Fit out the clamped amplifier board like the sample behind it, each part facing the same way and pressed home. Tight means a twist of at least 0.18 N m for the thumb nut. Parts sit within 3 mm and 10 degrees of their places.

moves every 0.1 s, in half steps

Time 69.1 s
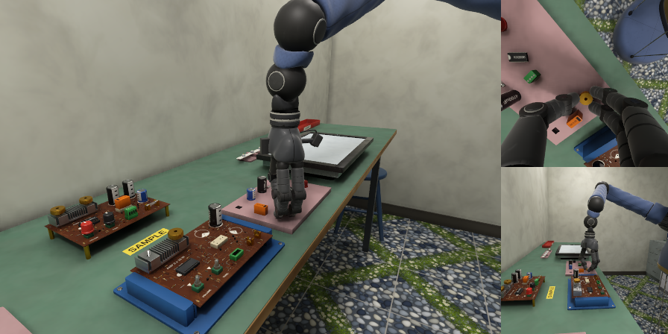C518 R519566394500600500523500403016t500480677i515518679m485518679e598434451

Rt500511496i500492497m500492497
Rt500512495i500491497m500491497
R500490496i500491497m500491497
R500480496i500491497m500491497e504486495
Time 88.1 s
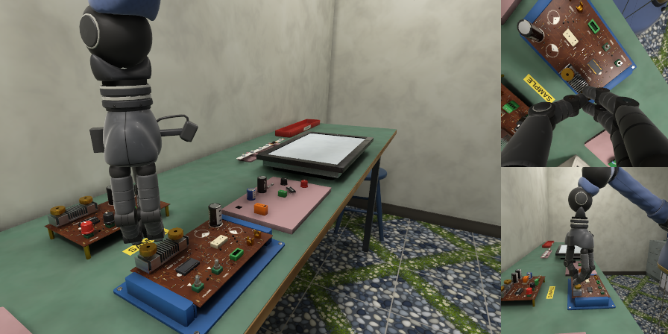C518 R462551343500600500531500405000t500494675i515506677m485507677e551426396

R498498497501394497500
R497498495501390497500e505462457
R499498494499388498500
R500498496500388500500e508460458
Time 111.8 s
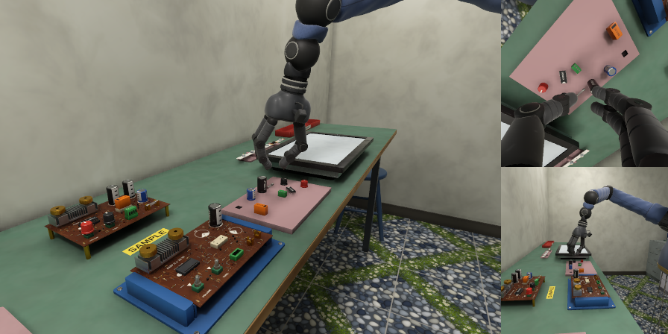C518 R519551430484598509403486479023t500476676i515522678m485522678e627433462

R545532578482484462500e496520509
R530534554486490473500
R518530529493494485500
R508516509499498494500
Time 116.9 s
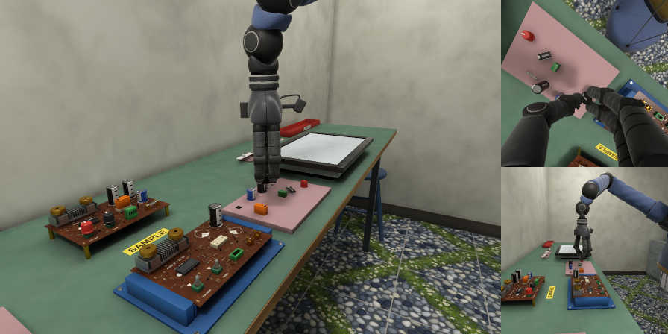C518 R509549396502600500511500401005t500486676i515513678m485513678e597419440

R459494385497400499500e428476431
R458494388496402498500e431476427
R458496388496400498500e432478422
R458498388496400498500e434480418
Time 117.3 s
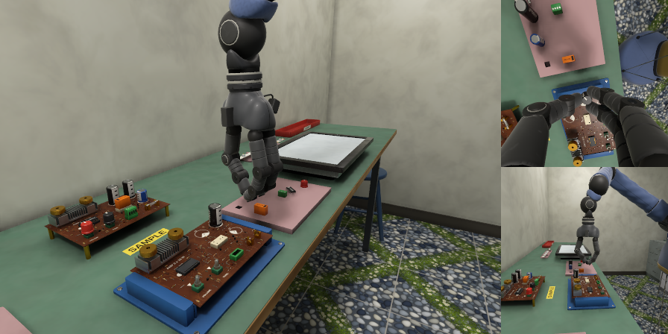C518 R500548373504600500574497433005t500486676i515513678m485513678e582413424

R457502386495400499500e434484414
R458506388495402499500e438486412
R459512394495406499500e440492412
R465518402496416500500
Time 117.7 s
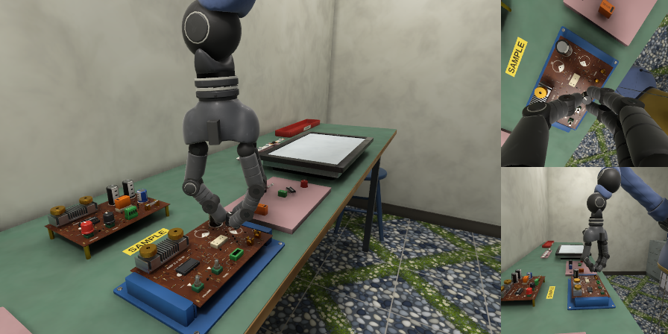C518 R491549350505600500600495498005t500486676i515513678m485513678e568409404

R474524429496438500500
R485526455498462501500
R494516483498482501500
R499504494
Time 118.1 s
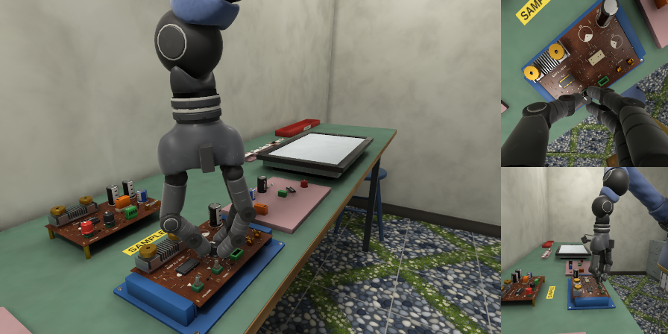C518 R487554339505600500595495530005t500486676i515513678m485513678e561410394

hold
hold
R502498499
hold
R503498501
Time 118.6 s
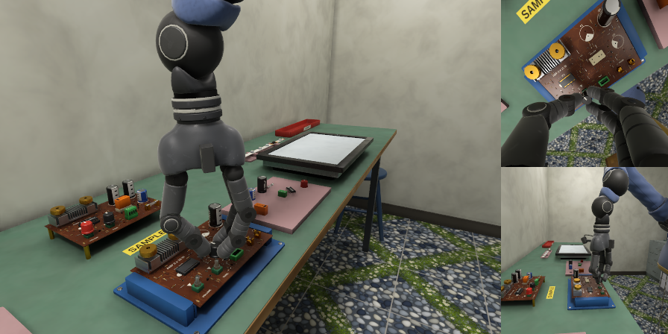C518 R487554339505600499595496530005t500486676i515513678m485513678e561410395

hold
hold
hold
R501506497
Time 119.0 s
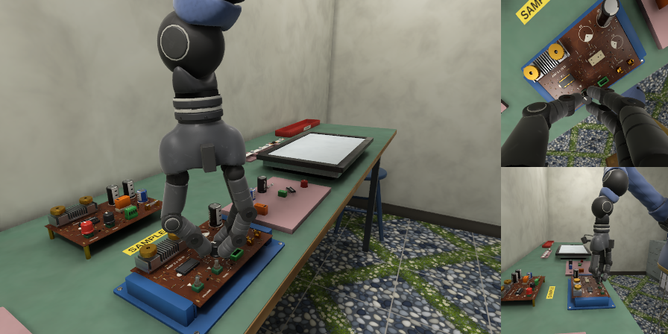C518 R487554339504600499595496530005t500486676i515513678m485513678e562410395

R500510496500502500500
R500512496
R501510497
R501512497
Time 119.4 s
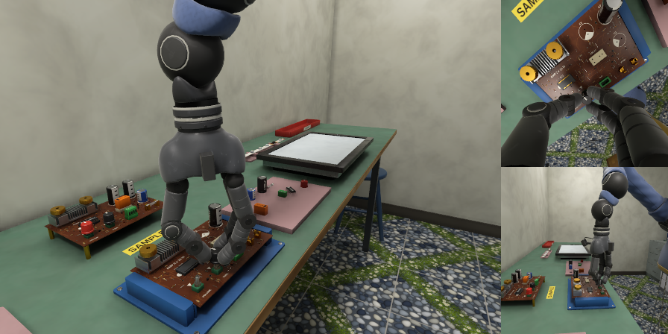C518 R487557339505600499596496529005t500486676i515513678m485513678e560412396

R501512497
R501510497
hold
hold
R502506499t500512495i500489495m500489495
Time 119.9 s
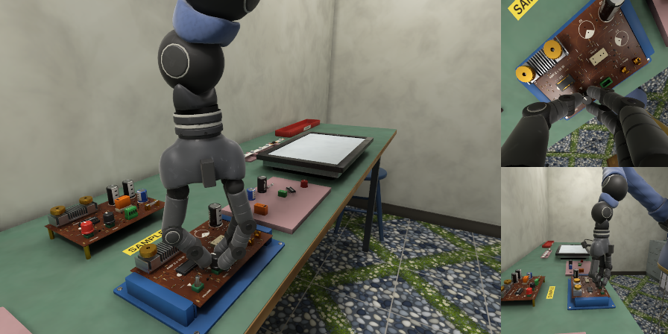C518 R487559339505600499596496529005t500486676i515513678m485513678e559413396

R502514499t500520490i500483492m500483492
R502520499t500524488i500481491m500480491
R502522499
R502520499t500524487m500482492
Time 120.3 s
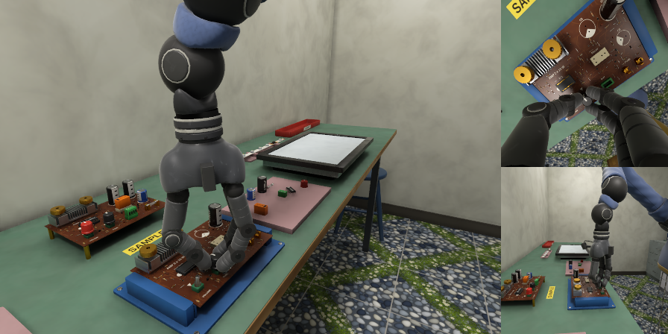C518 R487560339504600499596496529002t500487675i515512677m485512677e559415396

hold
hold
R503512498
R504506500
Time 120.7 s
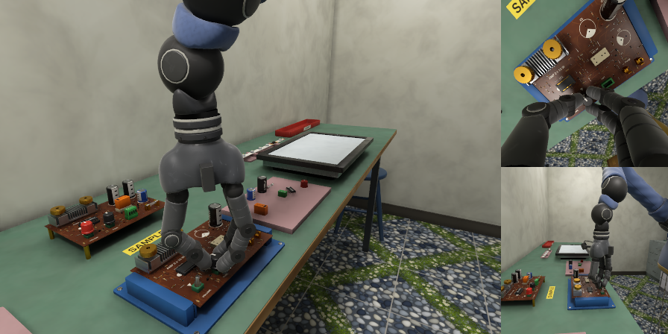C518 R487560339504600499596496529002t500487675i515512677m485512677e559415396

R504500500e500496496
R503494498
R503494498
hold
hold
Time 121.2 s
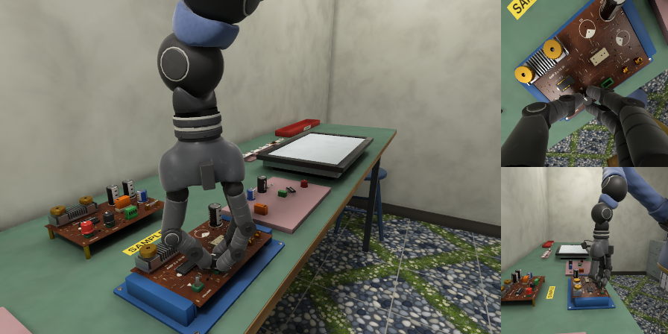C518 R487560339504600499596496529002t500487675i515512677m485512677e559413395

hold
R502498499t500518492i500486494m500486494
Rt500506497i500495498m500495498
Rt500499500i500501500m500501500
Rt500498500i500502500m500502500
R502500499t500498500i500503500m500503500
Rt500497500i500504500m500504500
Rt500494500i500507500m500507500
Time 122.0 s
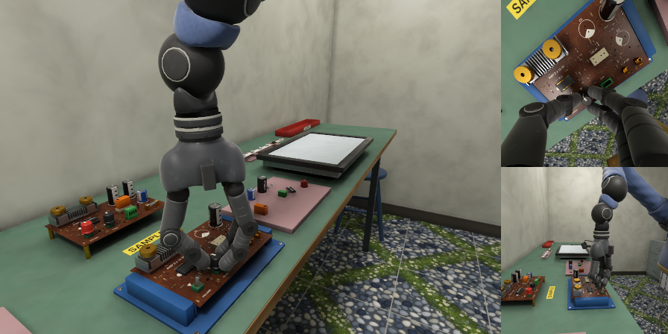C518 R487560339505600499596496529011t500482675i515516677m485516677e559413395

Rt500493501i500508501m500508501
Rt500496501i500505501
Ri500502501m500502501
R501494497
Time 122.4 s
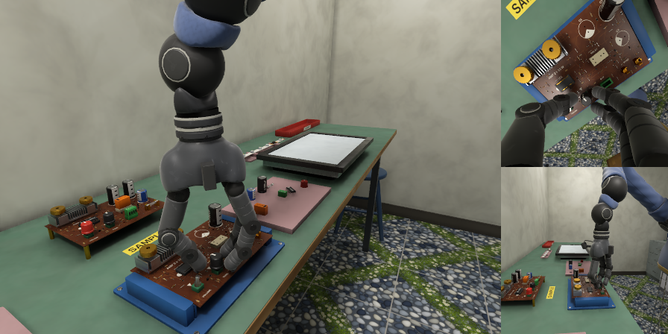C518 R487560339505600499596496529022t500477676i515522678m485522678e559413395

R501472497m500499500
R499452498500494500500
R490452506500468500500
R479468515498438501500t500504500i500495500m500495500
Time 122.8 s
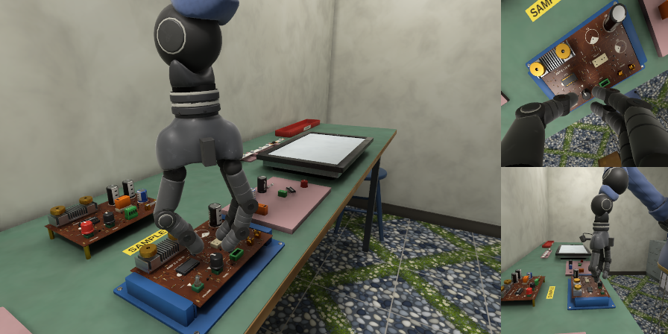C518 R486552340504600500590496543022t500478676i515522678m485522678e562409394

R471482522498416501500e509470464
R469490523498406501500t500504500i500494500m500494500e505470457
R468492521498404501500t500504500i500494500m500494500e502474457
R468494521497404502500t500504500i500494500m500494500e500480458
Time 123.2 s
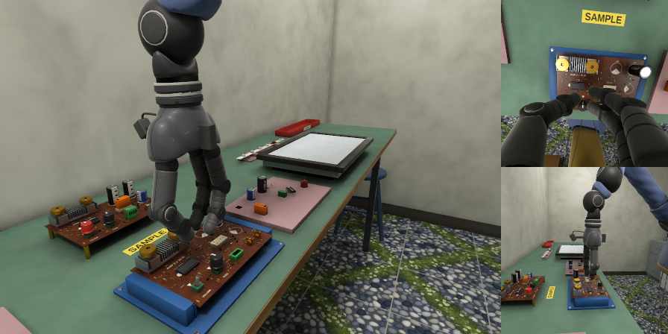C518 R479550345503600500544499590009t500483676i515515678m485515678e564402385

R469498523497404502500t500504501i500494500m500494500e499484459
R469498523499404503500t500504500i500494499m500494499e496488465
R470498520499408503500t500505500i500494500m500495500e489510502
R474500518501418502500t500506500i500496500m500496500e483534538
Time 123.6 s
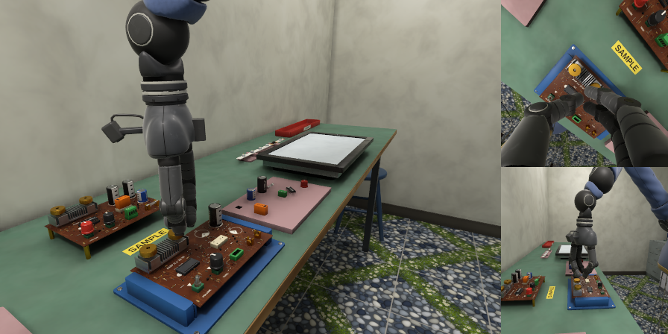C518 R473550350501600500479501598000t500488677i515508678m485508678e563400379

R481504516501438502500t500501500i500499500m500499500e484540547
R487506510501456502500t500507497i500494498m500494498e487532533
R494502501500476500500t500514493i500488495m500488495e491518517
Rt500524487i500481490m500481490
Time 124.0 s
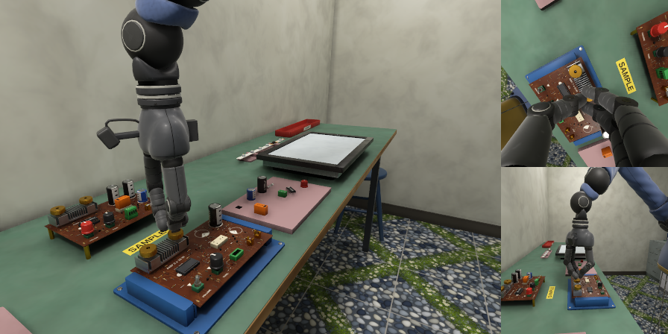C518 R470551352500600500453501588000t500493675i515504677m485504677e561406386

R501498497t500520489i500484492m500484492
Rt500512494i500491495m500491495
Rt500507497i500495498m500495498
Rt500501499i500499499m500499499
Rt500497501i500502501m500502501
Rt500498500
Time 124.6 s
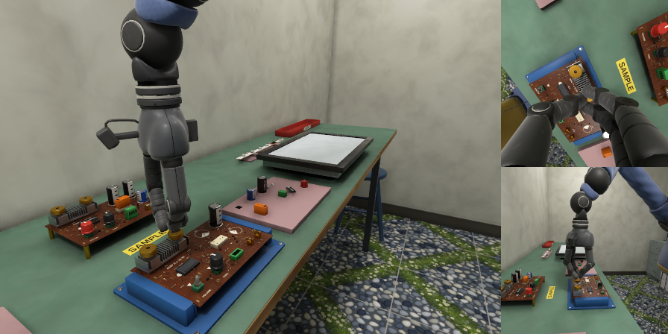C518 R470551352500600500453500588000t500492675i515505677m485505677e561406386

hold
R502498499
R503500501
R503506501501500502500
R502516499m500499500
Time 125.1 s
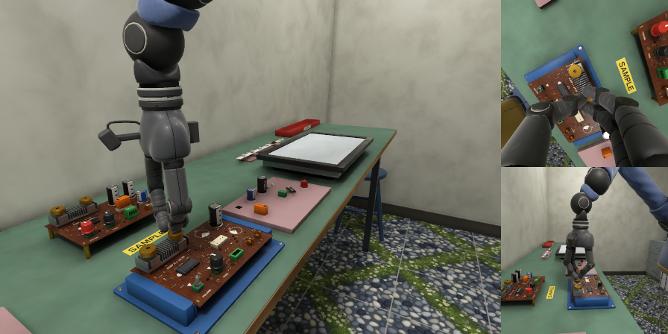C518 R470552352500600500453500588000t500492675i515505678m485505678e561406387

R501522497i500499500
R501520497t500501501
R501520497500524500500t500502500
R497518495500566500500t500502500
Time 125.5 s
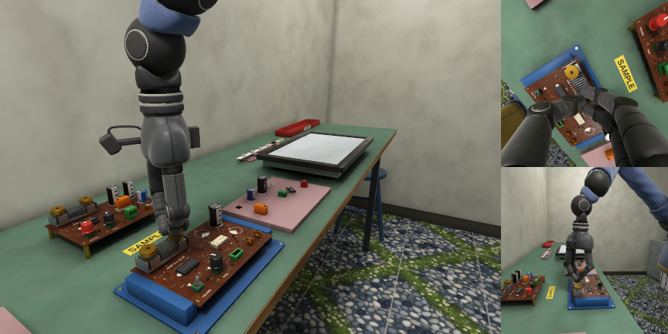C518 R470554352499600501464499593000t500492676i515503676m485504676e560408388

R493520497498598501500t500501500
R493522497498608501500i500502501
R492524498498610501500m500499501
R491526496499610503500t500508496i500498499m500494499
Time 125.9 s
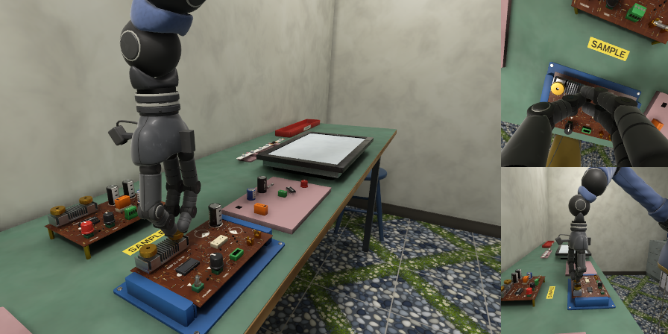C518 R469554353501600500539499592000t500491676i515502676m485507676e557416396

R492528498499612503500t500520489i500488494m500484494e485562544
R493532500500612504500t500531481i500478488m500474488e486562543
R494532501500612504500t500529482i500479489e487562545
R495534503500612504500t500530482i500480489
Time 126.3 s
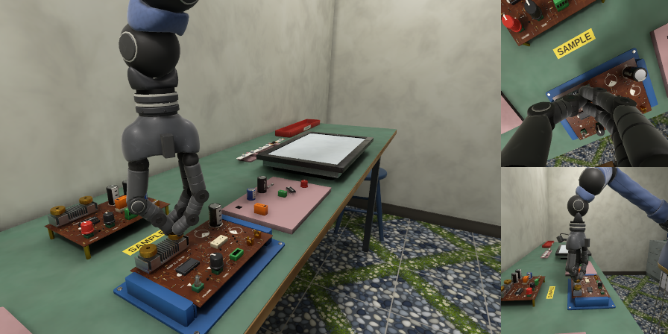C518 R468554354501600499593500537000t500494675i515500675m485503674e556425404

R495534503502610503500t500530481m500473488
R501530506501608502500m500479490
R502532508501608502500m500478490
R508530509501608502500t500527483e493554532
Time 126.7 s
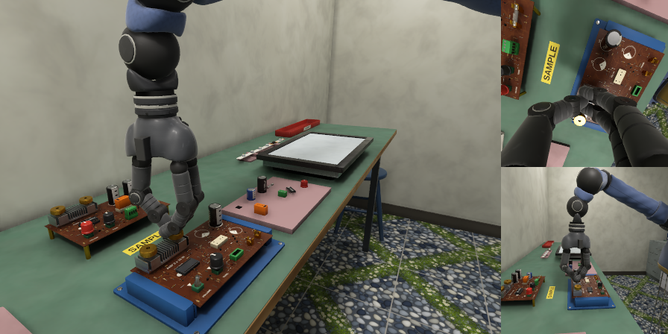C518 R468555354499600499593500463000t500496673i515499674m485502675e555435412

R512528509502606499500e493550527
R515528510502608499500e493552527
R517528506499606498500e493554527
R520528502499604498500
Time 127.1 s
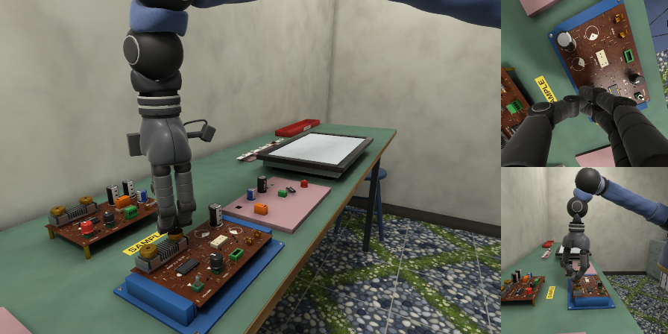C518 R468555356499600500542500409000t500495673i515499673m485501675e555442417

R521526499499602498500
R520526495499602498500
R518526491499602498500
R518526487499598498500e491546512
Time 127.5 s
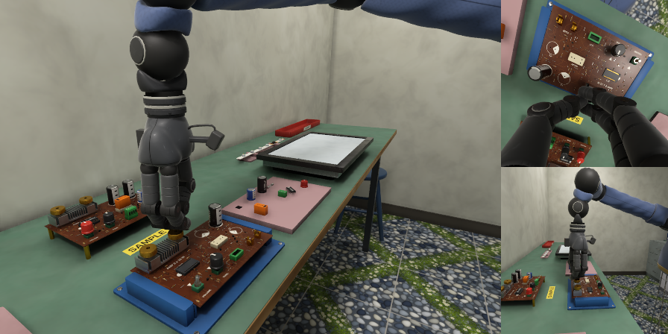C518 R470555357499600500471500404000t500495674i515498673m485501675e555450421

R517526485499594498500e491530505
R516526484499578498500e495504496
R511524484499544498500e497498495
R507524484
